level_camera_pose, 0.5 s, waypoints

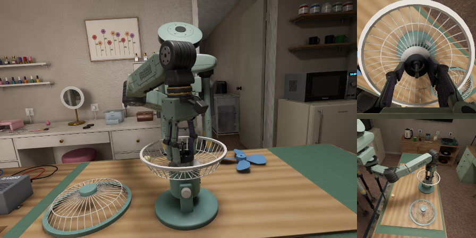R 0 192 484, 0 100 0, -77 0 -64, 54. Base. Camera 366, -1 21 98, 100 6 0
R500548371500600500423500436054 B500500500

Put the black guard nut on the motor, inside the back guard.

R500551371500600500423500436048
